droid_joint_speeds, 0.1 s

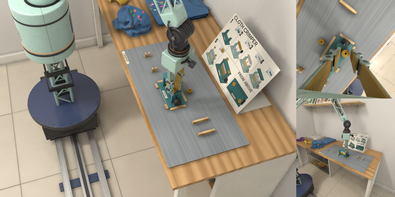R joints 56 50 99 0 31 -171, 482 -669 129, 0 0 -100, -91 -42 0, 34. Torso joints 221. Base. Camera -24 -1633 1385, 23 58 -78, 94 -35 2

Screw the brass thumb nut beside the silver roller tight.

[0.00, -0.01, 0.01, -0.01, 0.00, 0.04, 1.00, 0.000, 0.000, 0.000, 0.00]
